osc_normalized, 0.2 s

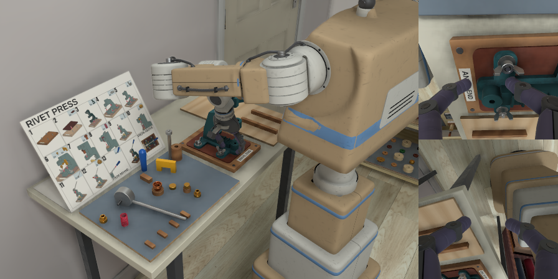R 248 -280 98, 3 24 -97, -99 17 1, 45, tips 0 -31 146, 0 30 146. L 338 101 56, 4 -24 -97, 98 18 0, 44, tips 0 31 146, 0 -30 146. Base. Camera -436 931 853, 60 -57 -56, -69 -72 0

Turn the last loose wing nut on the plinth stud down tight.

[0.000, -0.002, -0.001, 0.000, 0.000, 0.000, 0.29, 0.000, 0.000, 0.000, 0.000, 0.000, 0.000, -0.097, 0.015, 0.000, 0.000, 0.000, 0.000, 0.30, 0.000, 0.000, 0.000, 0.000, 0.000, 0.000, 0.000, 0.000, 0.000]
